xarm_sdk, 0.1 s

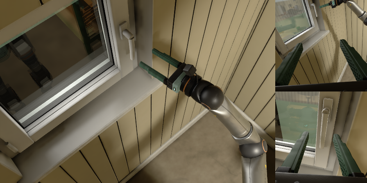R 640 -336 1461, 98 17 -6, 17 -99 -1, 52. L 269 259 1430, 56 -83 -7, -83 -55 -14, 80. Camera 234 21 2269, 37 -28 -88, -65 -76 -3
right.set_servo_cartesian([640.0, -336.3, 1461.0, -175.3, -86.3, 5.2])
right.set_gripper_position(553)
left.set_servo_cartesian([269.4, 258.7, 1429.8, -116.9, -81.1, -119.4])
left.set_gripper_position(850)

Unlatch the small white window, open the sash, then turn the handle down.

right.set_servo_cartesian([645.2, -336.0, 1462.4, -180.3, -86.8, 8.8])
left.set_servo_cartesian([269.0, 258.4, 1430.0, -116.7, -81.1, -119.6])
